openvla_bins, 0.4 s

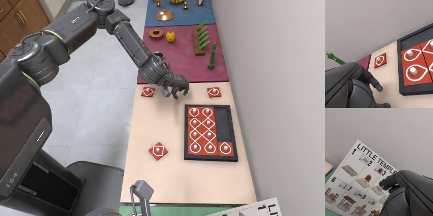R 54 255 337, 7 59 80, 97 14 -18, 81, tips 13 -10 103, 18 89 104, 3 90 105, -11 90 102, -24 88 86. L 74 -52 830, 9 59 80, -88 43 -22, 14, tips 12 -21 104, 13 -58 106, 5 -37 60, -8 -34 55, -18 -33 47. Base. Camera 703, -7 -59 -80

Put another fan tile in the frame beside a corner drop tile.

128 128 128 128 128 128 255 128 128 128 128 128 128 128 128 128 128 128 128 128 128 128 60 102 155 130 147 158 44 128 128 128 129 128 127 128 128 129 128 128 128 128 128 129 128 128 128
